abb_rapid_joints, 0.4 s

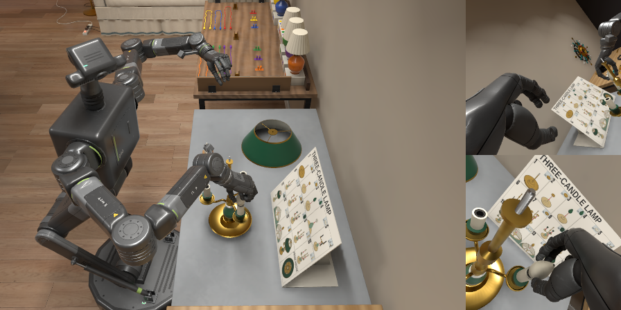R joints 96 41 -89 110 64 -67 52, 505 -89 237, -1 0 -100, 92 39 -1, 26, tips 14 26 124, 24 66 125, 7 67 126, -10 41 66, -21 39 59. L joints 104 111 -89 115 159 -47 -67, 363 373 395, 48 -52 -70, -48 51 -71, 40, tips 15 -19 125, 23 -74 126, 6 -74 125, -10 -40 66, -21 -39 60. Torso joints 259. Base. Camera 612 -890 1197, -12 72 -69, 99 16 0
T_ROB_R: MoveAbsJ [95.9,40.6,-89.3,110.2,63.8,-67.0,52.3], vmax, fine, tool0;
T_ROB_R: g_MoveTo 25.6;
T_ROB_R: Set_thumb [14.4,26.0,124.3];
T_ROB_R: Set_index [23.8,66.3,125.3];
T_ROB_R: Set_middle [6.6,66.9,125.5];
T_ROB_R: Set_ring [-9.8,40.6,65.6];
T_ROB_R: Set_little [-21.0,39.5,59.0];
T_ROB_L: MoveAbsJ [104.0,111.1,-88.6,114.6,159.3,-47.1,-66.8], vmax, fine, tool0;
T_ROB_L: g_MoveTo 39.7;
T_ROB_L: Set_thumb [14.9,-19.4,124.7];
T_ROB_L: Set_index [23.3,-74.2,125.9];
T_ROB_L: Set_middle [6.3,-74.0,125.5];
T_ROB_L: Set_ring [-9.7,-40.2,66.2];
T_ROB_L: Set_little [-21.0,-39.3,59.7];
Set_torso [258.8];
Set_base [0.0,0.0,0.0];

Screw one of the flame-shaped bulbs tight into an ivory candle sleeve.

T_ROB_R: MoveAbsJ [96.1,37.7,-89.5,111.4,58.6,-75.5,67.7], vmax, fine, tool0;
T_ROB_R: g_MoveTo 7.6;
T_ROB_R: Set_thumb [17.5,49.3,116.6];
T_ROB_R: Set_index [21.9,54.6,121.8];
T_ROB_R: Set_middle [6.0,55.4,120.9];
T_ROB_R: Set_ring [-9.7,40.6,60.6];
T_ROB_R: Set_little [-21.0,39.5,56.1];
T_ROB_L: MoveAbsJ [104.0,111.1,-88.5,114.7,159.3,-47.1,-66.7], vmax, fine, tool0;
T_ROB_L: Set_thumb [15.1,-19.7,124.7];
T_ROB_L: Set_index [23.3,-73.7,125.9];
T_ROB_L: Set_middle [6.3,-74.1,125.4];
T_ROB_L: Set_ring [-9.8,-40.8,65.5];
T_ROB_L: Set_little [-21.7,-39.3,59.2];
Set_base [0.1,0.0,0.0];
